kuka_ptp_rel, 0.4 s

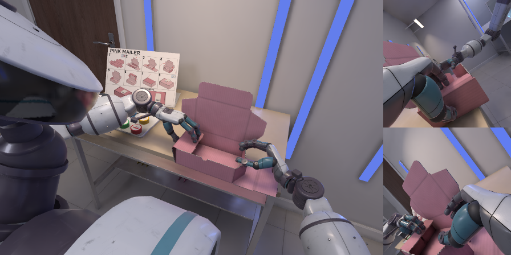R joints 46 52 -22 103 133 -32 -6, 708 -200 886, -3 98 -21, 97 7 21, 47, tips 22 24 153, 30 91 155, 6 91 155. L joints 80 42 -50 96 120 -57 -65, 710 31 867, 1 -56 -83, 2 83 -56, 60, tips 21 -17 153, 30 -97 155, 6 -97 154. Torso joints 358. Base. Camera 43 -249 1445, 76 30 -58, 39 -92 4

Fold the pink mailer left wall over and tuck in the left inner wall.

R: PTP_REL {A1 -0.03, A2 -0.09, A3 -0.02, A4 -0.13, A5 0.00, A6 -0.07, A7 -0.08}
R: GRIP(50.6)
L: PTP_REL {A1 6.32, A2 0.99, A3 -7.36, A4 4.53, A5 -13.49, A6 2.04, A7 7.76}
L: GRIP(42.1)
L: SET_thumb({thumb_x -0.1, thumb_y -6.0, thumb_z -0.8})
L: SET_index({index_x 0.0, index_y 1.6, index_z -0.5})
L: SET_middle({middle_x 0.0, middle_y 0.8, middle_z 0.0})
